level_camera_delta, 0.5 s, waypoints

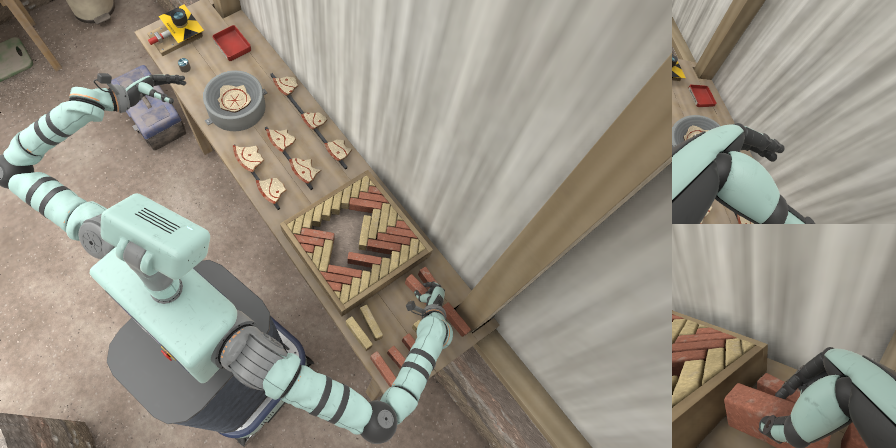R 246 1465 431, -41 78 48, 76 0 65, 10, tips 13 24 105, 13 56 105, 5 37 56. L -393 1020 801, 99 10 -10, -6 -38 -92, 81, tips 13 10 103, 18 -89 104, 3 -89 105. Base. Camera 2343, 0 92 40, 100 0 0

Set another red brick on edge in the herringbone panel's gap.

R450448573500476500490t500510497i501492498m500501497 L499500500500500500500 B500500500
